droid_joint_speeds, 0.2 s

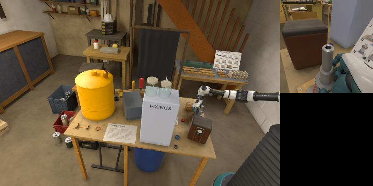R joints 27 51 49 96 -85 -43, 428 -492 100, -15 55 -82, 94 34 6, 28, tips 17 18 107, 17 77 108, 7 45 62, -10 43 56, -22 42 51. Torso joints 408. Base. Camera 1184 426 1038, -17 -80 -57, -98 17 5

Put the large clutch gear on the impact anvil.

[0.30, -0.19, -0.57, -0.27, -0.06, -0.37, 0.87, 0.000, 0.000, 0.000, 0.000, 0.000, 0.000, 0.000, 0.000, 0.000, 0.000, 0.000, 0.000, 0.000, 0.000, 0.000, 0.000, 0.000, 0.000, 0.00]
